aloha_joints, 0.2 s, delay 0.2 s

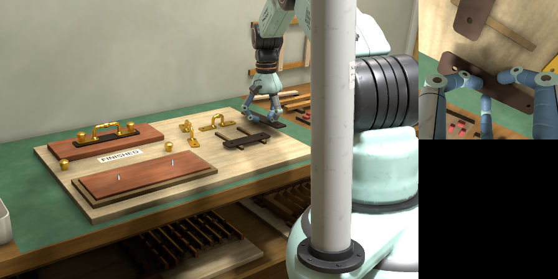R joints 37 58 62 2 59 -24, 480 -387 38, -10 2 -100, 97 -23 -10, 30, tips 0 -18 128, 25 10 131, -24 9 131. Torso joints 286. Base. Camera -360 732 575, 63 -66 -40, -72 -70 2
[0.639, 1.021, 1.075, 0.040, 1.035, -0.425, 0.21, 0.000, -0.018, 0.128, 0.025, 0.010, 0.131, -0.024, 0.009, 0.131, 0.286, 0.000, 0.000, 0.000]

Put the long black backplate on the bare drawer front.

[0.640, 1.006, 1.083, 0.040, 1.043, -0.425, 0.11, 0.000, -0.019, 0.129, 0.013, 0.007, 0.126, -0.013, 0.007, 0.127, 0.286, 0.000, 0.000, 0.000]
